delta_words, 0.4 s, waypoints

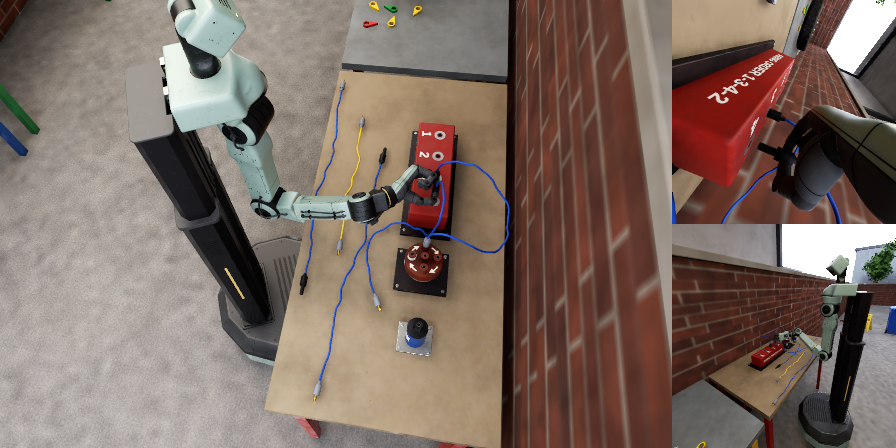R 238 1324 827, 96 25 -14, 16 -7 98, 3, tips 22 40 127, 24 72 130, 8 54 76, -14 52 67. Base. Camera 2345, -5 88 48, 100 6 0

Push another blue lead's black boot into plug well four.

R right 0 tipaway 0 close 3t505528483i506471480m500500500r500500500 B500500500
